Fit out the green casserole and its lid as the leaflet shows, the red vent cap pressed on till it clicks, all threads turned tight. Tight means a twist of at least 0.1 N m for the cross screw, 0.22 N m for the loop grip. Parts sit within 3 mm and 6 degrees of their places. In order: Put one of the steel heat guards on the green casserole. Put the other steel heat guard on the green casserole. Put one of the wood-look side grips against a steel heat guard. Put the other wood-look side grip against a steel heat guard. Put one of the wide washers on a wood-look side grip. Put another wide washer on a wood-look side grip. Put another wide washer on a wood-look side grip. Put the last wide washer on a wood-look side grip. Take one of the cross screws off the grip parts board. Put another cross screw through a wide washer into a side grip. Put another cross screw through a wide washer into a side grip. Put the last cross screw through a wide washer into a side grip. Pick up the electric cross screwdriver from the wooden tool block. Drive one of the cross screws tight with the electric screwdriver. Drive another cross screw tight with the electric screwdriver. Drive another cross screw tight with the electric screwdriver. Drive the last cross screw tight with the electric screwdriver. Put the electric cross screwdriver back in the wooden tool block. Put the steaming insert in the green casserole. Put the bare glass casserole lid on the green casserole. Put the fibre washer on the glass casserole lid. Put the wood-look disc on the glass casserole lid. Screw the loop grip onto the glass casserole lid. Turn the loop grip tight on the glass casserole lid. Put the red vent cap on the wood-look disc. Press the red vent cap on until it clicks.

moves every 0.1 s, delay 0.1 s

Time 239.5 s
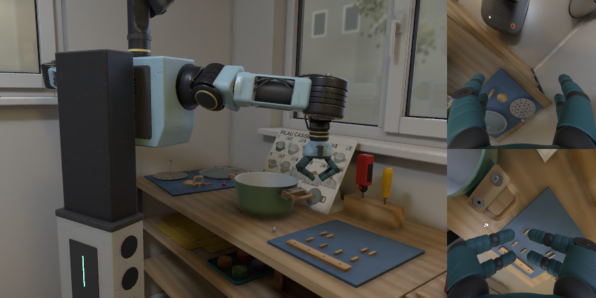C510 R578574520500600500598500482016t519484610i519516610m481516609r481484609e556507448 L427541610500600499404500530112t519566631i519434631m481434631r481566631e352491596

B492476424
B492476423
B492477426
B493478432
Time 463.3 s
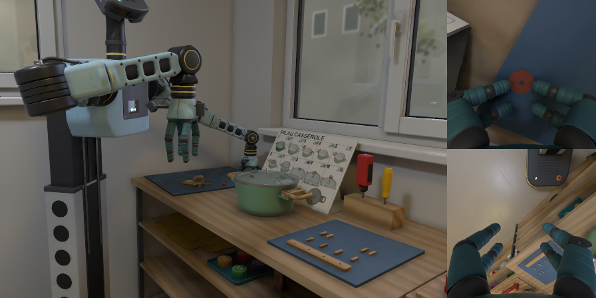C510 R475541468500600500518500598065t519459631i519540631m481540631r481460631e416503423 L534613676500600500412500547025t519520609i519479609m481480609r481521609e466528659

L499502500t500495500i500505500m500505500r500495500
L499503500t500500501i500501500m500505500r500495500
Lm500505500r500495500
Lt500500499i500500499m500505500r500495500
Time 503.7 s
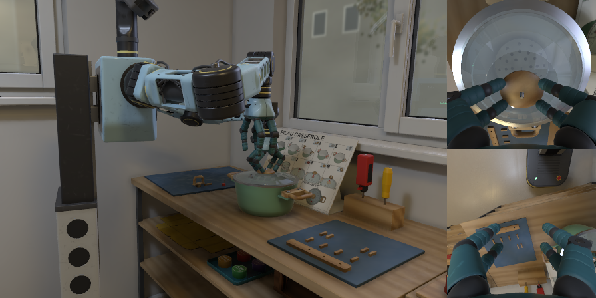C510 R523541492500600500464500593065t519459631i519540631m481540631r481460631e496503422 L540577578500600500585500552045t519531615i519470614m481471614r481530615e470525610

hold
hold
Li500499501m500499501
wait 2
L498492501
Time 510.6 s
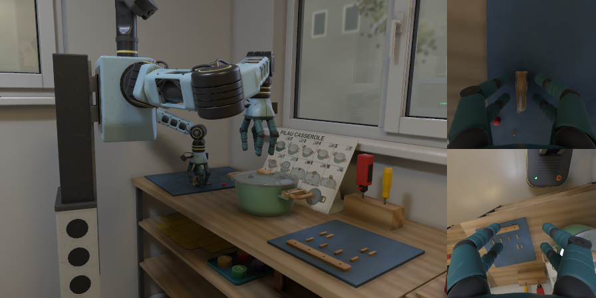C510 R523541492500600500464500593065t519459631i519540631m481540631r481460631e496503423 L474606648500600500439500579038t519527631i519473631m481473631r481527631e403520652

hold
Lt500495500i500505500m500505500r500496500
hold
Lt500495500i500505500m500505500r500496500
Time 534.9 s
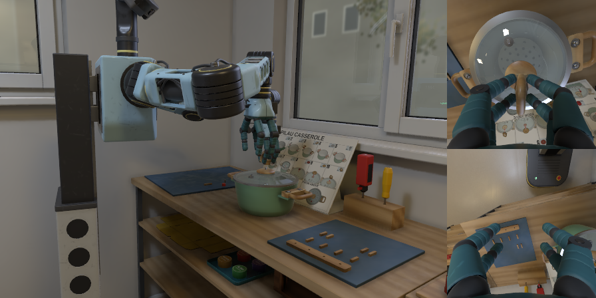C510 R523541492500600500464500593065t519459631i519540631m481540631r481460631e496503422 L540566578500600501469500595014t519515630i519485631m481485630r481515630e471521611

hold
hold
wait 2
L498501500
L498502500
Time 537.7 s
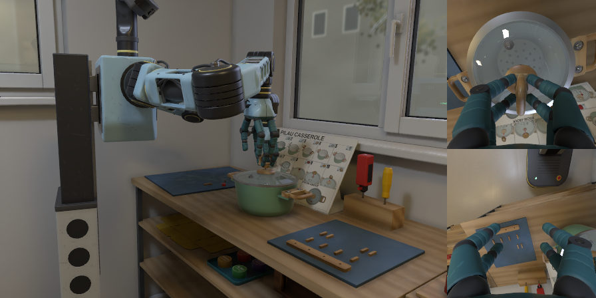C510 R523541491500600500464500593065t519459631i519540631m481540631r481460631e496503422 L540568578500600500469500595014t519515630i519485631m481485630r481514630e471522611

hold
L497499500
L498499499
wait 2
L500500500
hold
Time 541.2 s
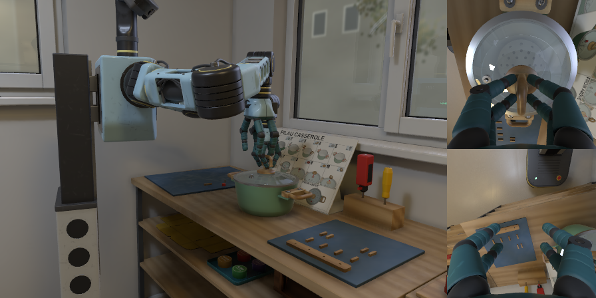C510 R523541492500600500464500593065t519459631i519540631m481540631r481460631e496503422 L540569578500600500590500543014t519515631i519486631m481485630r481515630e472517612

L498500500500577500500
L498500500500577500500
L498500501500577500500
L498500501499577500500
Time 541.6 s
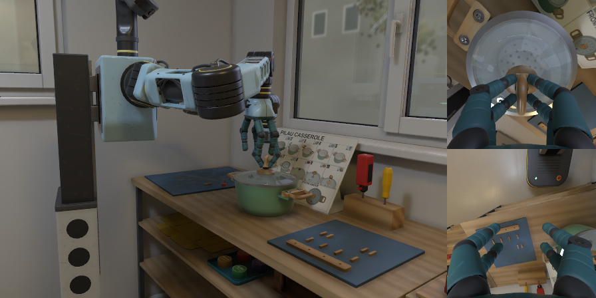C510 R523541492500600500464500593065t519459631i519540631m481540631r481460631e496503422 L540569578500600501591500460014t519515631i519486631m481485630r481515630e472515613

L498500501499577500500
L498500501499577500500
L498500501500577500500
L498500501500577500500e500500499
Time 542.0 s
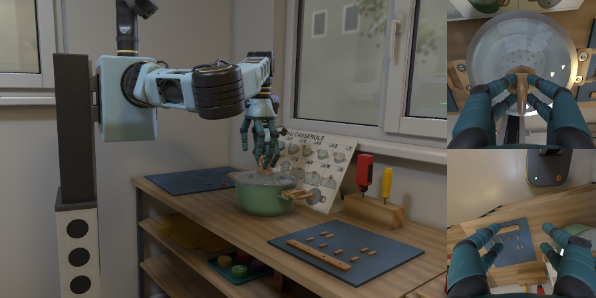C510 R523541491500600500464500593065t519459631i519540631m481540631r481460631e496503422 L540569578500600500530500404014t519515631i519486631m481485630r481515630e472513614

L498500501500577500500
L498500502500577500500
L498500502500578500500
L498500502500578500500
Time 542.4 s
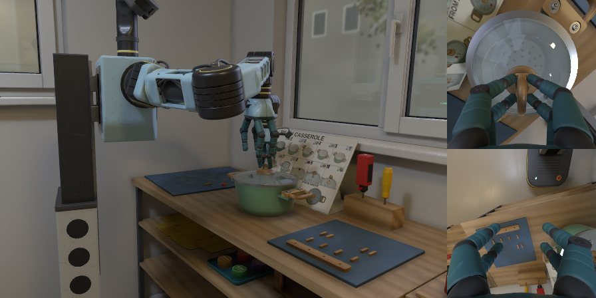C510 R523541491500600500464500593065t519459631i519540631m481540631r481460631e496503422 L540569578500600500447500415014t519515631i519486631m481485630r481515630e472513614

L498500502500577500500
L498500502500577500500
L498500502500575500500
L498500501500565500500
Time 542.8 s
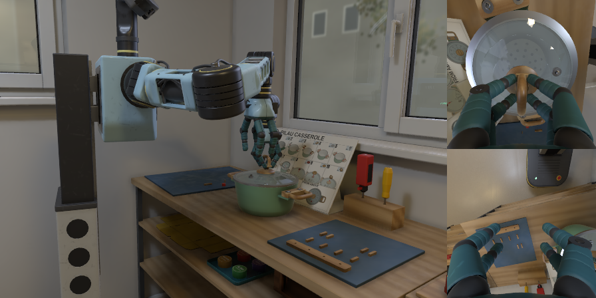C510 R523541491500600500464500593065t519459631i519540631m481540631r481460631e496503422 L540569578500600500401500484014t519515631i519486631m481485630r481515630e472511614

L498500501500552500500t500486495i500524488m500523488r500476488
L498500501500533500500t500495499i500509497m500508497r500492497
Lt500501500i500499500m500499500r500501500
Lt500503500i500497500m500497500r500503500
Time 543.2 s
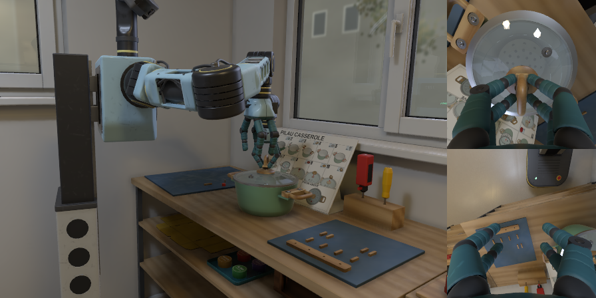C510 R523541492500600500464500593065t519459631i519540631m481540631r481460631e496503422 L540569578500600500405500530016t519516631i519484631m481484630r481516631e472511614

Lt500505500i500496500m500495500r500505500
Lt500518500i500483499m500482500r500517500
Lt500523500i500473499m500476500r500524500
Li500479499m500480500r500520500
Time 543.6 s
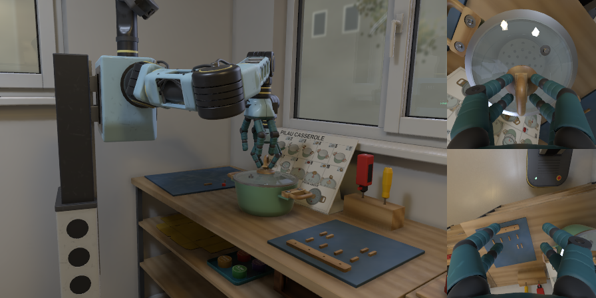C510 R523541492500600500464500593065t519459631i519540631m481540631r481460631e496503422 L540570578500600500405500531044t519531631i519471631m481471631r481529631e472511614

Lt500510500i500488500m500489500r500512500
Lt500503500i500497500r500504500
L498499501500496500500
L498499501500476500500m500499500
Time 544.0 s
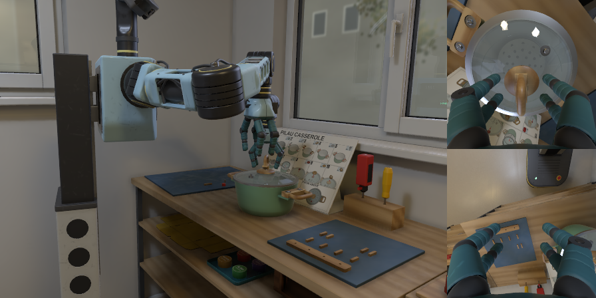C510 R523541492500600500464500593065t519459631i519540631m481540631r481460631e496503422 L540570578500600500405500530065t519541631i519459631m481460631r481540631e472511614

L498498501500453500500
L499499501500434500500
L499499500500425500500
L499499500500423500500
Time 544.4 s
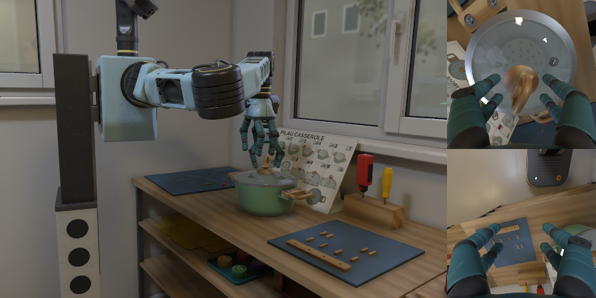C510 R523541492500600500464500593065t519459631i519540631m481540631r481460631e496503422 L540569578500600500404500471065t519541631i519459631m481460631r481540631e472511614

L498499500500422500500
L498499501500422500500
L498500501500422500500e499508498
L498500501500422500500
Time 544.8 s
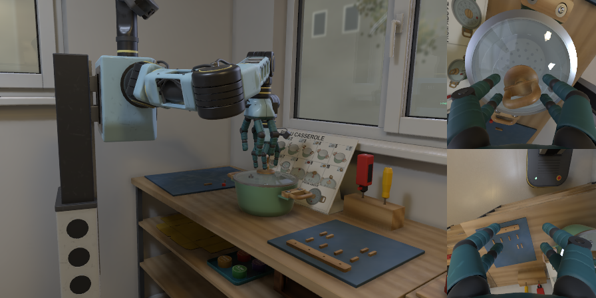C510 R523541492500600500464500593065t519459631i519540631m481540631r481460631e496503422 L540569578500600500460500408065t519541631i519459631m481460631r481540631e472512614

L498500500500422500500
L499499500501422500500
L499499500501422500500
L499499500501422500500
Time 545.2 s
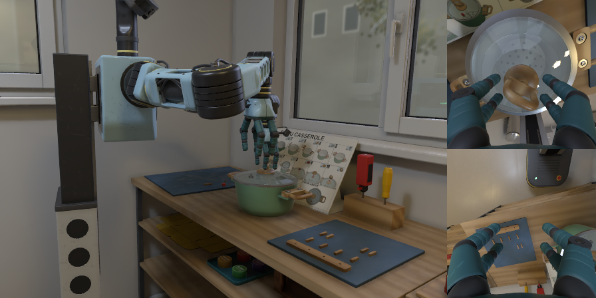C510 R523541492500600500464500593065t519459631i519540631m481540631r481460631e496503422 L540569578499600500544500410065t519541631i519459631m481460631r481540631e472514613

L498499501500422500500
L498500501500422499500
L498500501500421500500
L498500501500421500500
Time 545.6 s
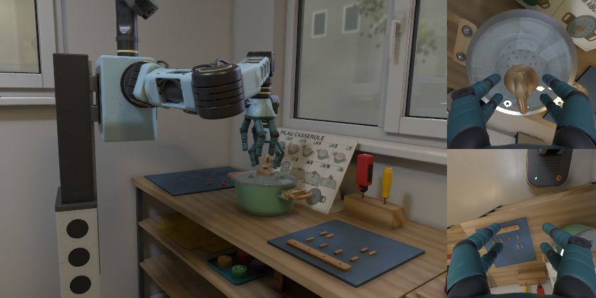C510 R523541492500600500464500593065t519459631i519540631m481540631r481460631e496503422 L540569578500600500597500475065t519541631i519459631m481460631r481540631e472516613

L499499500500422500500
L499499500500422500500e500509495
L499500500500426500500
L498500501500446500500
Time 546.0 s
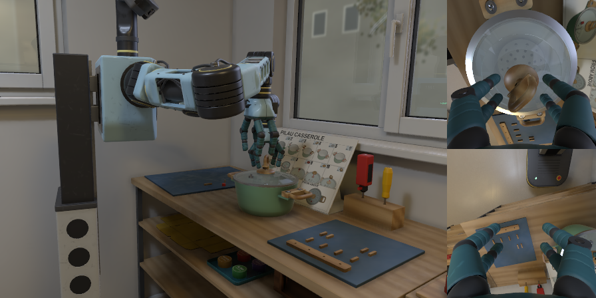C510 R523541492500600500464500593065t519459631i519540631m481540631r481460631e496503422 L540569578500600500582500558065t519541631i519459631m481460631r481540631e471518613

L498499501500469500500
hold
hold
hold
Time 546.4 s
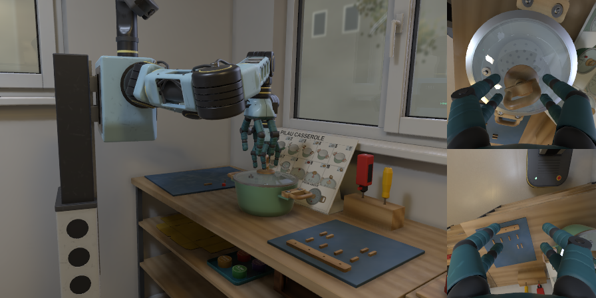C510 R523541492500600500464500593065t519459631i519540631m481540631r481460631e496503422 L540569578500600500563500578065t519541631i519459631m481460631r481540631e471519612

hold
L499500500500476500500
L499500500500452500500
L498500500500432500500
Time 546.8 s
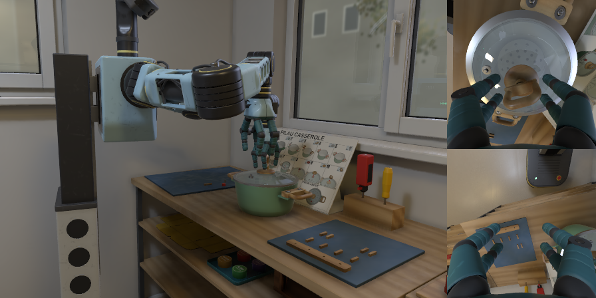C510 R523541492500600500464500593065t519459631i519540631m481540631r481460631e496503422 L540569578500600500547500588065t519541631i519459631m481460631r481540631e471519612

L498499500500425500500
L498499501500423500500
L499499501500424500500
L499500501500434500500
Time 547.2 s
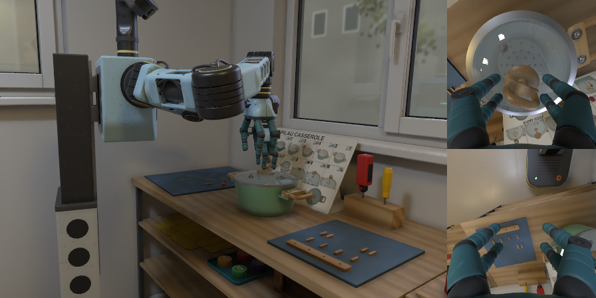C510 R523541492500600500464500593065t519459631i519540631m481540631r481460631e496503422 L540569578500600500466500594065t519541631i519459631m481460631r481540631e471522611

L499499501500448500500t500495500i500506500m500506500r500494500
L498500501500467500500t500488500i500512500m500512500r500488500
Li500512500m500512500r500488500
Lt500488500i500512500m500512500r500488500
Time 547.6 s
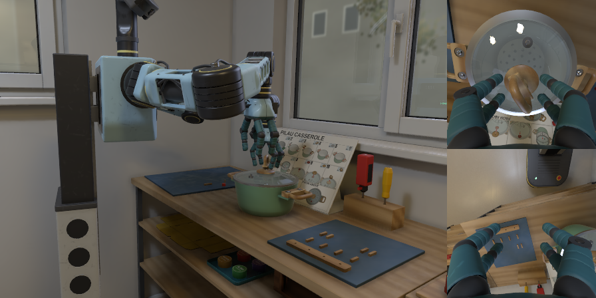C510 R523541492500600500464500593065t519459631i519540631m481540631r481460631e496503422 L540569578500600500427500568048t519531631i519468631m481468631r481532631e471523610

Lt500487500i500512500m500512500r500488500
Lt500488500i500512500m500512500r500488500
Lt500499499i500504499m500503499r500496499
Lt500496497i500511496m500509497r500489496
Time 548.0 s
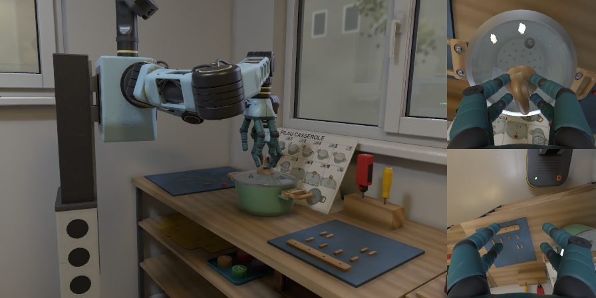C510 R523541492500600500464500593065t519459631i519540631m481540631r481460631e496503422 L540569578500600500426500567026t519519631i519477632m481480631r481522632e471523610

Lt500490495i500521491m500518492r500479491
Lt500484493i500528487m500525488r500473487
Li500523489m500520490
Lt500485494i500525488m500525488r500474487
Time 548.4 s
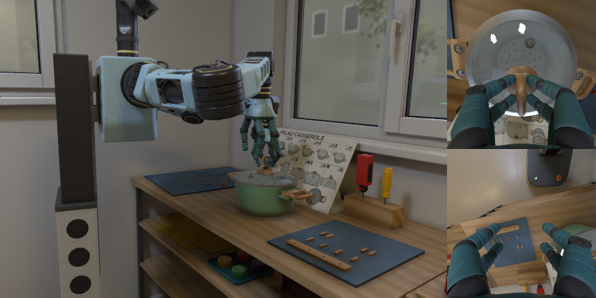C510 R523541492500600500464500593065t519459631i519540631m481540631r481460631e496503422 L540570578500600500426500567014t519515628i519484629m481485628r481516629e471523610

L498498500500504499500
L498499500500524500500
L498499500500547500500i500525488
L498499501500566500500r500474487
L498499501500574500500
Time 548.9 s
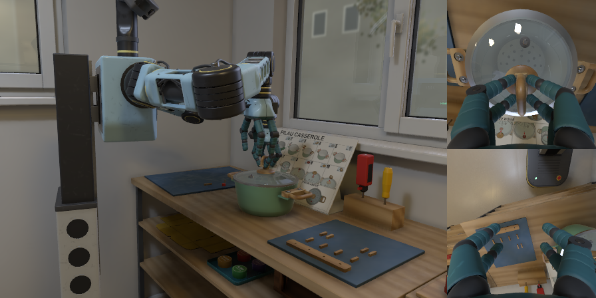C510 R523541492500600500464500593065t519459631i519540631m481540631r481460631e496503422 L540570578500600500449500586014t519514628i519484629m481486629r481516629e471522611

L498499501500577500500
L498500501500578500500e502495500
L498500501500579500500
L498499501500579500500
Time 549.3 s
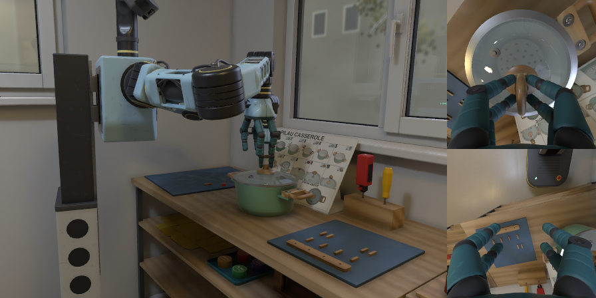C510 R523541492500600500464500593065t519459631i519540631m481540631r481460631e496503422 L540570578500600500531500595014t519514628i519484629m481486629r481516629e471520612

L498499501500578500500
L498500501500578500500
L498500501500578500500
L498500501500578500500
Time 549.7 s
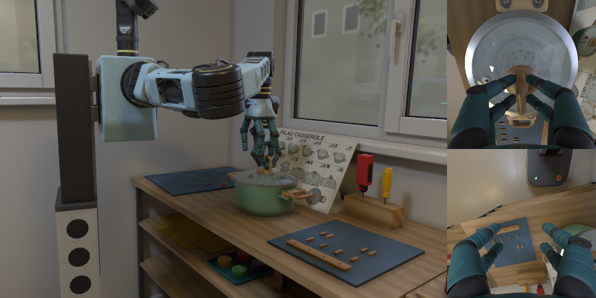C510 R523541492500600500464500593065t519459631i519540631m481540631r481460631e496503422 L540570578500600500593500538014t519514628i519484629m481486629r481516629e472517613

L498499501500578500500
L498500501500578500500
L498499501500579500500
L498500501500579500500
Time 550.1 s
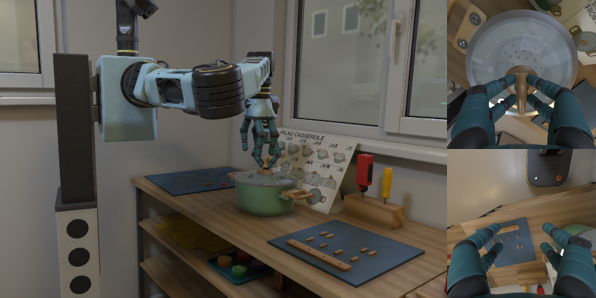C510 R523541491500600500464500593065t519459631i519540631m481540631r481460631e496503422 L540570578500600500589500454014t519514628i519484629m481486629r481516629e472515613

L498500501500579500500
L498500501499578500500
L498499501499578500500
L498500501499578500500
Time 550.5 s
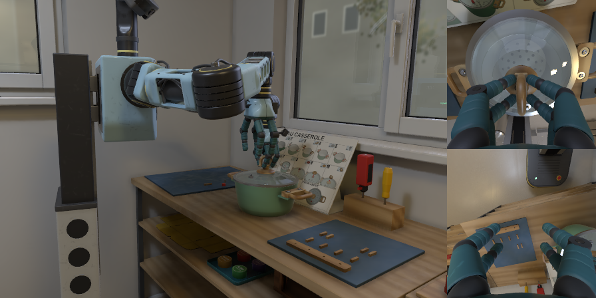C510 R523541491500600500464500593065t519459631i519540631m481540631r481460631e496503422 L540570578500600500522500402014t519514628i519484629m481486629r481516629e472513614

L498499501500578500500
L498499501500578500500
L498500501500578500500
L498500501500579500500
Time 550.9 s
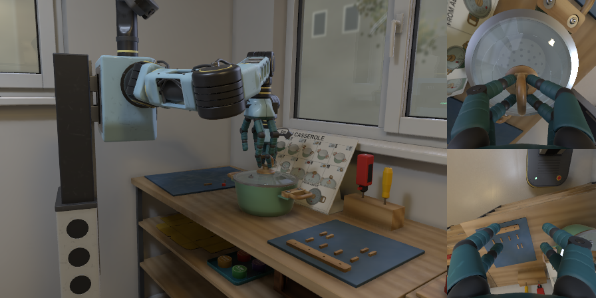C510 R523541491500600500464500593065t519459631i519540631m481540631r481460631e496503422 L540570578500600500440500420014t519514628i519484629m481486629r481516629e472511614

L498500501499579500500e500500499
L498499501500577500500
L498500501500566500500
L498500501500552500500t500489496i500519491m500519491r500479490
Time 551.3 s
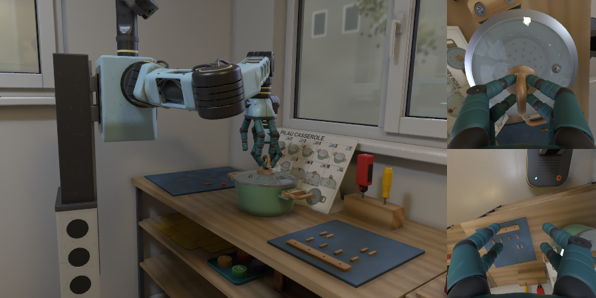C510 R523541492500600500464500593065t519459631i519540631m481540631r481460631e496503422 L540570578500600500400500493014t519514628i519484629m481486629r481516629e472511614

L498499501500533500500t500496499i500507498m500507498r500493498
Lt500501500i500499500m500499500r500501500
Lt500503500i500497500m500497500r500503500
Lt500505500i500496500m500495500r500505500
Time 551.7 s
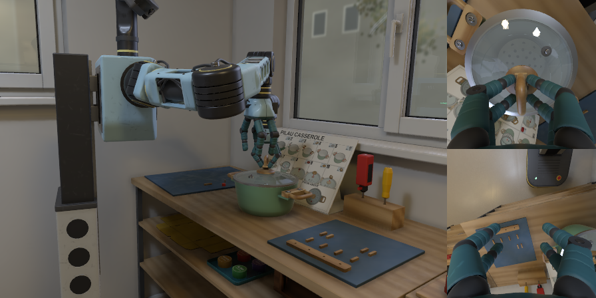C510 R523541492500600500464500593065t519459631i519540631m481540631r481460631e496503422 L540570578500600500405500530017t519515629i519482630m481484629r481517630e472511614

Lt500520502i500482501m500480501r500519501
Lt500522502i500475501m500476501r500522501
Li500481501m500481501
Lt500509500i500490500
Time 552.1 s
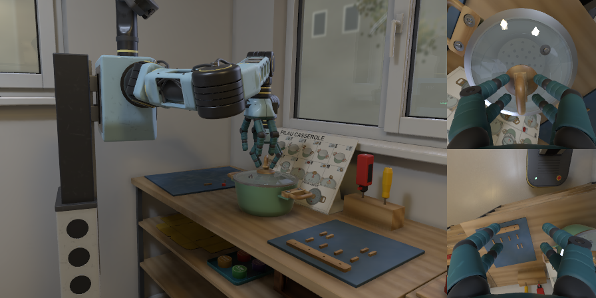C510 R523541492500600500464500593065t519459631i519540631m481540631r481460631e496503422 L540570578500600500405500531053t519534631i519465631m481466631r481534631e472511614

Lt500504500r500504500
hold
hold
L499500500500496500500m500499500
L499499500500476500500
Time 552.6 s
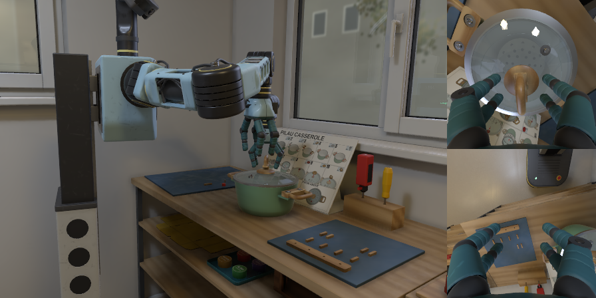C510 R523541492500600500464500593065t519459631i519540631m481540631r481460631e496503422 L540570578500600500405500531064t519540631i519460631m481461631r481540631e472511614

L498499500500453500500
L498499500500434500500
L498499501500426499500
L499499501500423499500
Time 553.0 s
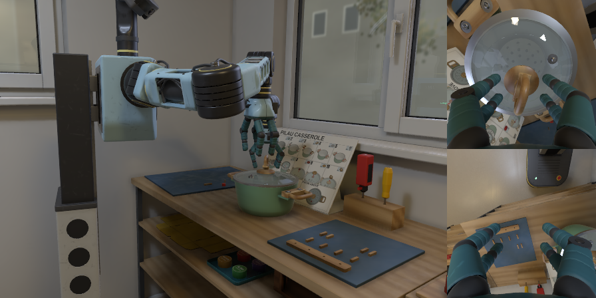C510 R523541492500600500464500593065t519459631i519540631m481540631r481460631e496503422 L540570578499600500402500481065t519540631i519460631m481460631r481540631e472511614

L499499501500426499500
L498499500500446500500
L498500500500469500500
hold
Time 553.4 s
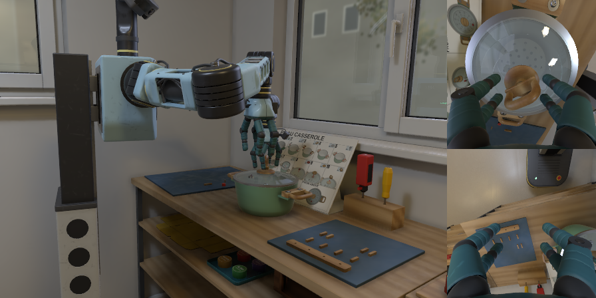C510 R523541492500600500464500593065t519459631i519540631m481540631r481460631e496503422 L540570578500600500440500420065t519540631i519460631m481460631r481540631e472512614

hold
hold
hold
L499499501500476500500
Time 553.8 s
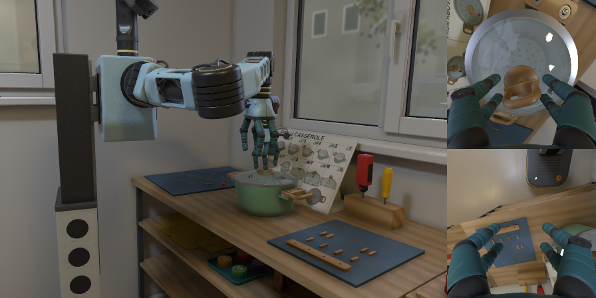C510 R523541492500600500464500593065t519459631i519540631m481540631r481460631e496503422 L540570578500600500445500416065t519540631i519460631m481460631r481540631e472512614

L499499501500452500500
L498499501500432499500e499508499
L498499500500425499500
L498499500500423499500
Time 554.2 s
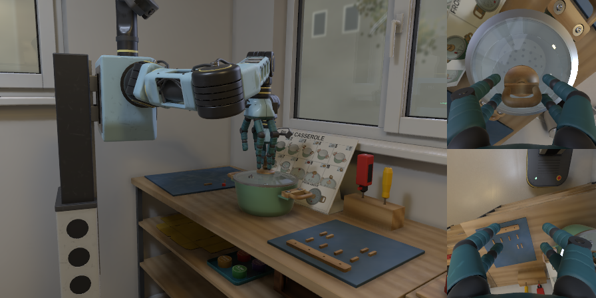C510 R523541492500600500464500593065t519459631i519540631m481540631r481460631e496503422 L540570578500600500492500400065t519540631i519460631m481460631r481540631e472513614

L499500500500422500500
L499500501500422500500
L498500501500422500500
L498499501500422500500
